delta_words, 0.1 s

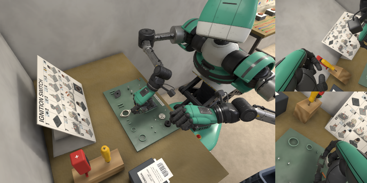R 28 668 472, 2 100 -4, -90 0 -44, 28, tips 17 18 107, 16 77 108, 6 45 63, -10 43 57, -22 42 51. L 135 516 300, -59 79 -18, 81 57 -15, 2, tips 18 -34 106, 18 -60 108, 6 -44 75, -10 -40 66, -22 -39 59. Base. Camera 745, 0 74 67, 100 0 0

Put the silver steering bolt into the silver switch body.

R up 3 away 5 tipnear 1 ccw 10 tipright 1 close 15t500506498i501493498m500500500r500499500l501499501 L right 0 open 1t500500500m500500500r500500500l500500500
